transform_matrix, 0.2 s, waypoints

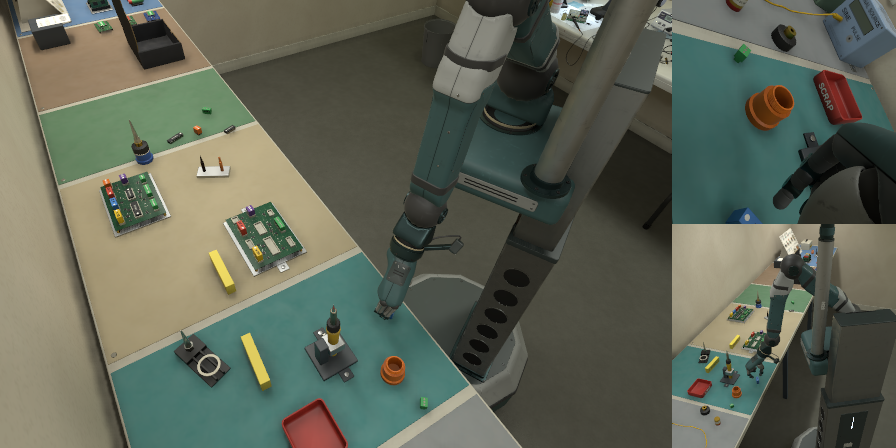R 112 430 52, 16 -11 -98, -11 99 -13, 15, tips 15 26 124, 15 68 125, 6 43 74. Base. Camera -47 902 849, 35 -57 -75, -85 -53 1
matrix: -0.981 -0.106 0.163 0.112 -0.125 0.986 -0.112 0.430 -0.149 -0.130 -0.980 0.052; gripper: 0.015; thumb: 0.015 0.026 0.124; index: 0.015 0.068 0.125; middle: 0.006 0.043 0.074
base: 0.000 0.000 0.000

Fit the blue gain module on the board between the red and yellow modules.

matrix: -0.977 -0.113 0.183 0.111 -0.114 0.993 0.003 0.427 -0.182 -0.018 -0.983 0.044; thumb: 0.015 0.026 0.125
